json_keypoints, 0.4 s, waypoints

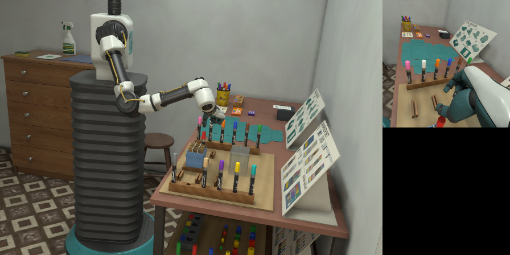R 472 -246 198, -20 42 -88, 74 66 15, 15, tips 16 26 124, 15 68 125, 7 43 70, -10 41 61, -21 39 55. Base. Camera 411 -1879 731, -1 95 -32, 100 3 7
{"arm": {"points": [495.9, -297.1, 304.1, 459.2, -257.7, 195.4, 484.9, -234.7, 200.7], "thumb": [16.0, 25.7, 124.4], "index": [15.2, 67.9, 125.2], "middle": [6.8, 43.3, 69.7], "ring": [-9.7, 41.4, 61.3], "little": [-21.5, 39.2, 55.3]}, "base": [0.0, 0.0, 0.000]}

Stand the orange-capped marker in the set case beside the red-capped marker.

{"arm": {"points": [571.9, -151.7, 300.4, 535.5, -109.3, 192.8, 561.0, -86.4, 198.8], "thumb": [15.5, 25.7, 124.5], "index": [15.0, 67.7, 125.2], "middle": [5.9, 43.3, 73.6], "ring": [-9.6, 39.7, 65.3], "little": [-21.2, 38.8, 58.5]}}
